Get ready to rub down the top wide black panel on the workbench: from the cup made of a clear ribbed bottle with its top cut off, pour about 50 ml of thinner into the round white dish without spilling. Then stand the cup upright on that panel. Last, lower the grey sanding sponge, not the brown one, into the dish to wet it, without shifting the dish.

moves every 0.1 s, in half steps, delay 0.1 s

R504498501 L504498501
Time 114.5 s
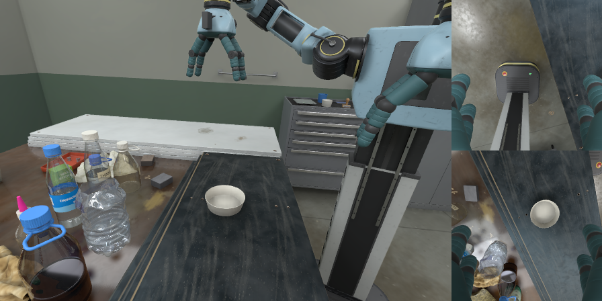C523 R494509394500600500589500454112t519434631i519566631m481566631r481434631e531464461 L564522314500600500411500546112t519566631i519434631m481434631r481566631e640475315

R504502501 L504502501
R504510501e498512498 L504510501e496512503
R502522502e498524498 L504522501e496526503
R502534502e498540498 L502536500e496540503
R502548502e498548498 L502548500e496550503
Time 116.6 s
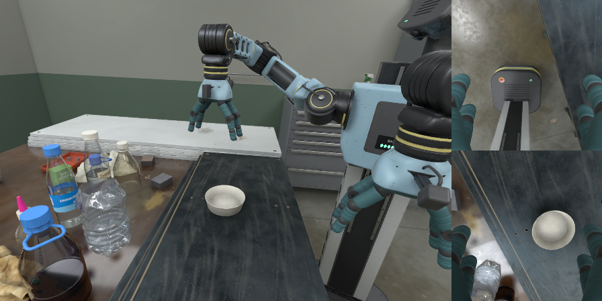C523 R494546394500600500589500454112t519434631i519566631m481566631r481434631e531500461 L564559315500600500411500546112t519566631i519434631m481434631r481566631e640511314

R504548501e498552498 L502548500e498552502
R502546500e498552498 L504546501e498550502
R502540500e499550496 L504540501e499548504
R502530500e499542496 L504530501e497540504
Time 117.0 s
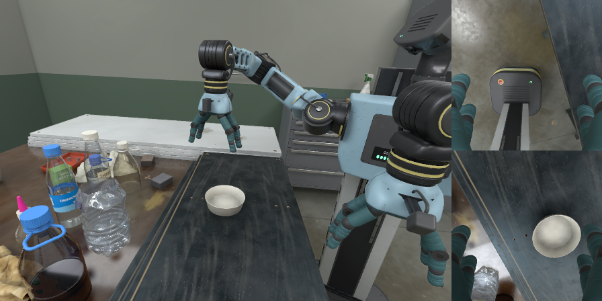C523 R495554394500600500589500454112t519434631i519566631m481566631r481434631e531509461 L564567314500600500411500546112t519566631i519434631m481434631r481566631e640520314

Re500526498
L502506502
hold
hold
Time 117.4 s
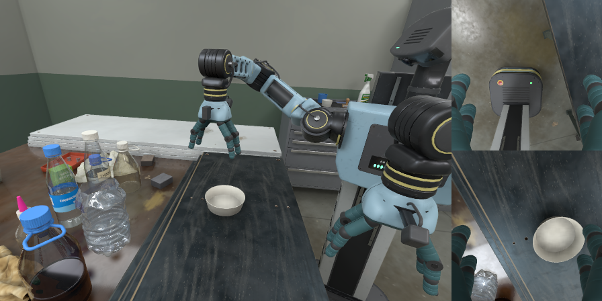C523 R495559394500600500589500454112t519434631i519566631m481566631r481434631e531514461 L564572315500600500411500546112t519566631i519434631m481434631r481566631e640525315

R498502500496500503500
R492502499494500503500
R481504494487498506500
R470504490481496507500
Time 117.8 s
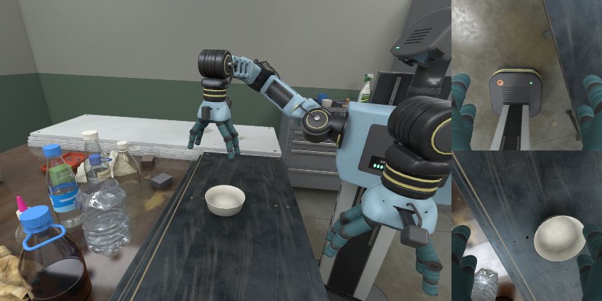C523 R494559394500600499589500454112t519434631i519566631m481566631r481434631e532514461 L564572315500600500411500546112t519566631i519434631m481434631r481566631e640525315

R458508486473496512500
R447510483468494514500
R439512482462494517500
R435512481458494518500
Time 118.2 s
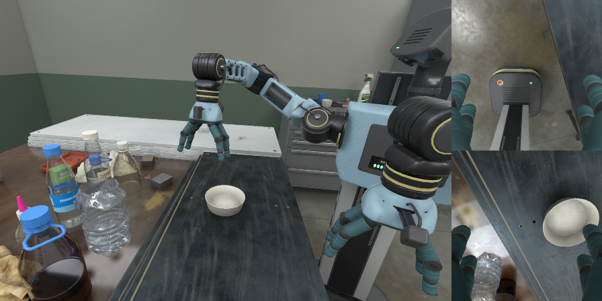C523 R486561391494598483590498457112t519434631i519566631m481566631r481434631e531517463 L564572315500600500411500546112t519566631i519434631m481434631r481566631e640525315

R433512479458494518500
R430512477458494518500
R430512477458494518500
R430512477456494518500
